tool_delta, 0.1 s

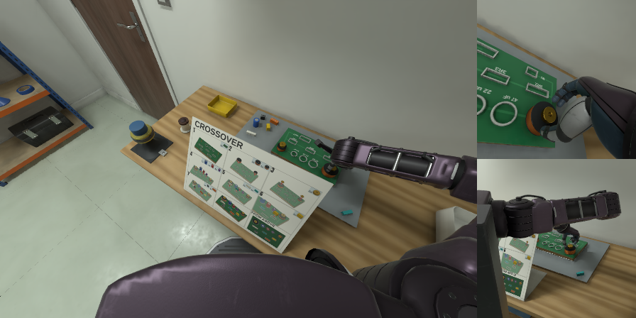R 359 522 301, 0 100 0, 85 0 53, 42, tips 13 12 104, 20 67 105, 5 67 105, -8 34 55, -18 33 50. Base. Camera 604, 0 84 54, 100 0 0

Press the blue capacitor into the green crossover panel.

R500500483500500500502t500499500i500501500m500501500r500500500l500500500 B500500500
